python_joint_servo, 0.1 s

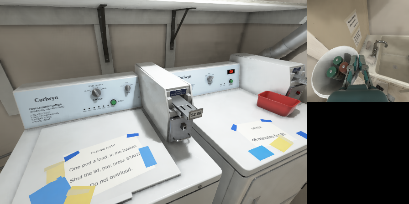R joints 4 -28 121 116 -45 86, 371 -153 1291, 64 -69 -36, -77 -61 -20, 5. Base. Head 84 29. Camera -50 246 1510, 9 87 -48, 99 -10 0
arm.servo_j([0.078, -0.484, 2.121, 2.026, -0.783, 1.501])
arm.gripper.move(0.005)
base.move(0.000, 0.000, 0.000)
head.move(1.469, 0.498)

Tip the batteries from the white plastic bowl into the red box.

arm.servo_j([0.076, -0.485, 2.120, 2.026, -0.783, 1.505])
arm.gripper.move(0.000)
base.move(0.000, 0.001, 0.011)
